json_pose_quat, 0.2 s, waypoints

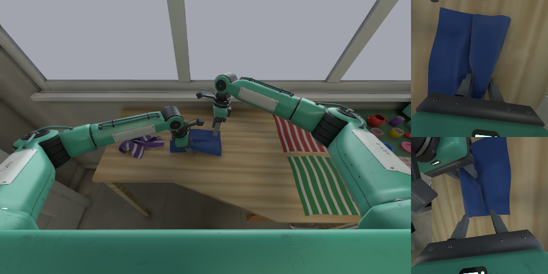R 607 -44 838, -25 16 -95, 97 0 -26, 52. L 564 69 759, 4 -26 -97, -100 -1 -4, 38. Base. Head 0 52. Camera 131 0 1395, 61 0 -79, 0 -100 0
{"right": {"position": [0.607, -0.044, 0.838], "rotation": [0.147, -0.705, -0.693, 0.034], "gripper": 0.052}, "left": {"position": [0.564, 0.069, 0.759], "rotation": [0.076, 0.701, -0.701, 0.107], "gripper": 0.038}, "base": [0.000, 0.000, 0.000], "head": [-0.002, 0.907]}

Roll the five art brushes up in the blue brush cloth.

{"right": {"rotation": [0.147, -0.705, -0.693, 0.035]}, "left": {"position": [0.563, 0.068, 0.758], "rotation": [0.090, 0.703, -0.700, 0.094], "gripper": 0.035}}
